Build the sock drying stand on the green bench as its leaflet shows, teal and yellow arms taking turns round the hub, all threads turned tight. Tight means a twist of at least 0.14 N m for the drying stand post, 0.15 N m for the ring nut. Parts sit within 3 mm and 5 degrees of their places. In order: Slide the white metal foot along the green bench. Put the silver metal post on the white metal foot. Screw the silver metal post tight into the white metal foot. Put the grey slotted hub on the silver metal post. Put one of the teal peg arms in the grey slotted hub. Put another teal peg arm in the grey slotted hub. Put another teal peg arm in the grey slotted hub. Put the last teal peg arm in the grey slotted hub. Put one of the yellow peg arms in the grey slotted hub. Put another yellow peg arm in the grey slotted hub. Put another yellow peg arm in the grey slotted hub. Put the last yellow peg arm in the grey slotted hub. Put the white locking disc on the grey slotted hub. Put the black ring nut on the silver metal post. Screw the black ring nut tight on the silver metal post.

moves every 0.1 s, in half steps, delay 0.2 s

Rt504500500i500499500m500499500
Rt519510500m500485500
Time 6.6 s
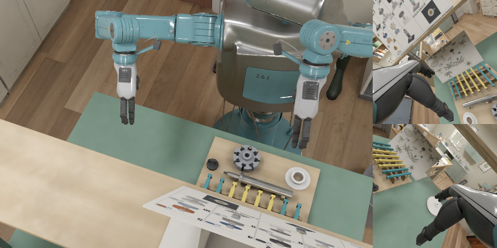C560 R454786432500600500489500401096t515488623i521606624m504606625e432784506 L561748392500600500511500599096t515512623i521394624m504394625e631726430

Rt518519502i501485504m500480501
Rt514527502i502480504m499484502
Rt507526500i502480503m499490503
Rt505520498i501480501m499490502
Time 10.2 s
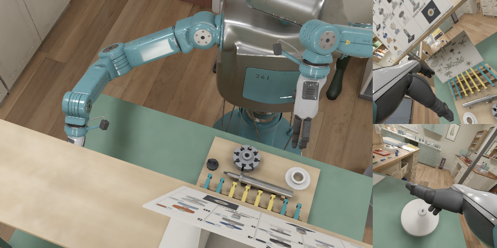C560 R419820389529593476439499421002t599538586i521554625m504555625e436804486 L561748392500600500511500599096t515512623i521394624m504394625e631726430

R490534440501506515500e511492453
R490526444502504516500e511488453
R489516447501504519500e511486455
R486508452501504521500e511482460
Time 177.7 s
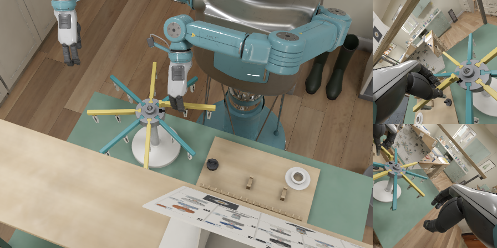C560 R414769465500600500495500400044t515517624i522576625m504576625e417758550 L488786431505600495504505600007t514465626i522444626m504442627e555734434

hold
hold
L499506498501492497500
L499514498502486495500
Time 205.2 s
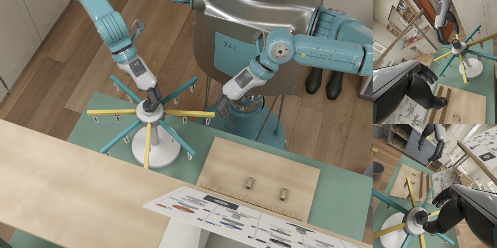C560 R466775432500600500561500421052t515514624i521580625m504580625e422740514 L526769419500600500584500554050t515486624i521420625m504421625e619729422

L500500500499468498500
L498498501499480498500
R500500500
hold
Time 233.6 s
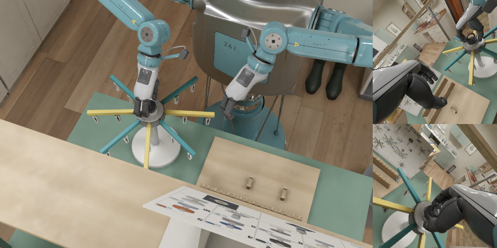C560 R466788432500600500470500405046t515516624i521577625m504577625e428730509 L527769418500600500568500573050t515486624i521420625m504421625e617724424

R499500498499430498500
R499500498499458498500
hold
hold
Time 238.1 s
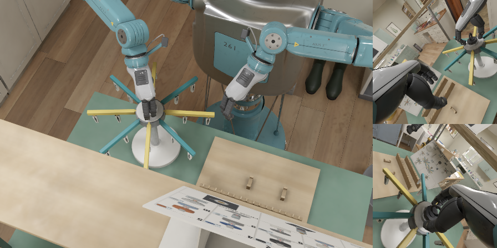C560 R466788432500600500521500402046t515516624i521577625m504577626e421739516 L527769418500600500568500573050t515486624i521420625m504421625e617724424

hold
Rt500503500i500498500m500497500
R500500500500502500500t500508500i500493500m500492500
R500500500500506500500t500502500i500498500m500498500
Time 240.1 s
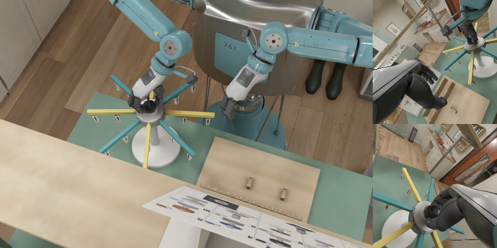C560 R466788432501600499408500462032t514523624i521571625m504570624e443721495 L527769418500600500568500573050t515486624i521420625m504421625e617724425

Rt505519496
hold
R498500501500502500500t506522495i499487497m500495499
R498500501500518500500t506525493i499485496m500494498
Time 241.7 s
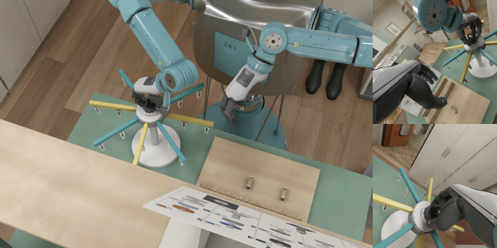C560 R466788432500600500415500553031t511523624i522570625m504569625e456722480 L527769418500600500568500573050t515486624i521420625m504421625e617724425

Rt510522494i498487496m500494498
Rt504509499i499495499m500498500
Rt500499500i500501500m500501500
Rt500499500i500501500m500501500
Rt501498500i500502500m500502500
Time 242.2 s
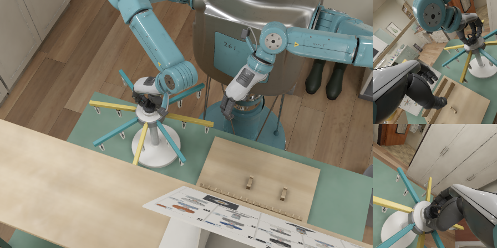C560 R466788432500600500416500554032t511523624i522570625m504569625e457723480 L527769418500600500568500573050t515486624i521420625m504421625e617724424

R500500500500502500500t501498500i500502500m500502500
Rt501495500i500505500m500505500
Rt503495500
Rt503497500i499503500
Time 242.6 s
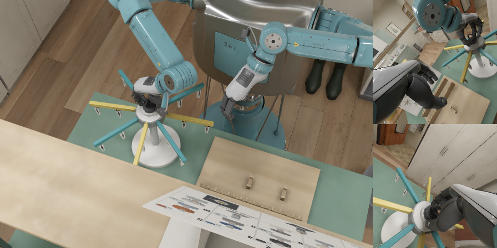C560 R466788432500600500417500555037t511520624i522573625m504572625e457723480 L527769418500600500568500573050t515486624i521420625m504421625e617724424

Rt503500500
Rt502501500m500501500
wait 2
R498468501t501495500i500505500m500505500
R495434504500498500500t501491500i500509500m500509500e508470523
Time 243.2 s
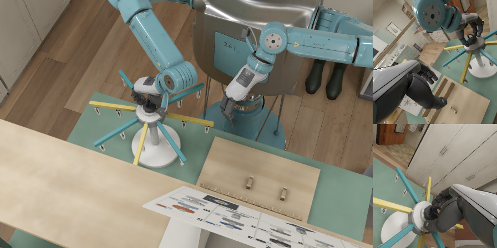C560 R466788432500600500417500555044t514517624i521576625m504576625e457723480 L527769418500600500568500573050t515486624i521420625m504421625e617724424

R479426518500488500500e504452545
R462438535500476500500t500495500e484452566
R447456547500468500500e456468578
R438472553500464500500
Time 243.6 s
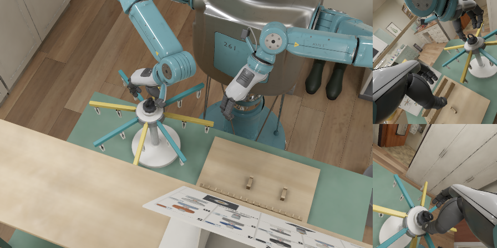C560 R463776434500600500414500550060t515509624i521584625m504584625e456715489 L527769418500600500568500573050t515486624i521420625m504421625e617724424

R435478554500462500500
R437480553500462500500
R443482549500466500500
R453484541501472502500
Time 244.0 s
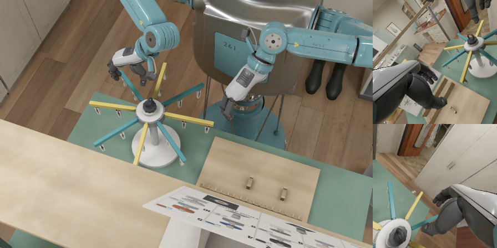C560 R452770444500600499404500529062t515509624i521585625m504585625e446713502 L527769418500600500568500573050t515486624i521420625m504421625e617724424

R472492523503484501500
hold
hold
R502500499
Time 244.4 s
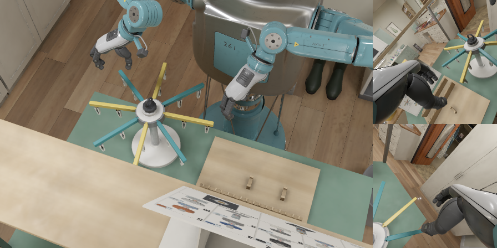C560 R442767453500600499400500509062t515509624i521585625m504585625e436716517 L527769419500600500568500573050t515486624i521420625m504421625e617724424

hold
hold
hold
hold
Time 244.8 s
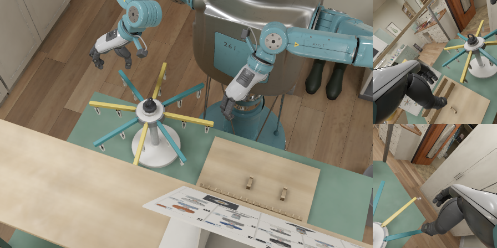C560 R442767453500600500400500509062t515509624i521585625m504585625e437716516 L527769418500600500568500573050t515486624i521420625m504421625e617724424

hold
hold
hold
hold
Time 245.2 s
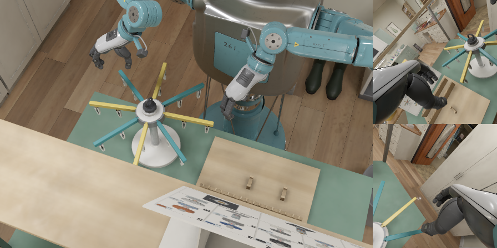C560 R442767453500600500400500509062t515508624i521585625m504585625e437716516 L527769418500600500568500573050t515486624i521420625m504421625e617724424

hold
hold
hold
hold
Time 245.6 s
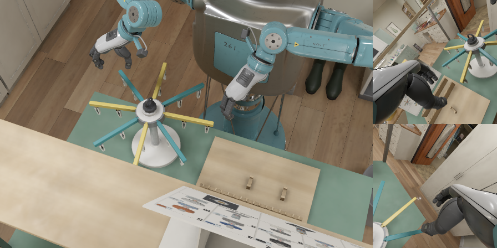C560 R442767453500600500400500509062t515509624i521585625m504585625e437716516 L527769418500600500568500573050t515486624i521420625m504421625e617724424

done
